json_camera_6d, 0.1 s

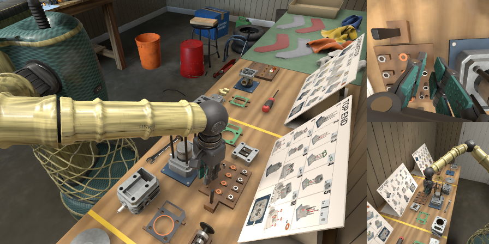R 76 162 714, 4 75 66, -60 -51 61, 17. Base. Camera 655, -4 -75 -66
{"arm": {"position": [0.076, 0.162, 0.714], "rotation": [-0.796, 0.426, -0.430, -0.604, -0.509, 0.614], "gripper": 0.017}, "base": [0.000, 0.000, 0.000]}

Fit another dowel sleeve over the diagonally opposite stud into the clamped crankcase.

{"arm": {"position": [0.077, 0.173, 0.725], "rotation": [-0.807, 0.418, -0.418, -0.589, -0.516, 0.621], "gripper": 0.017}, "base": [0.000, 0.000, 0.000]}
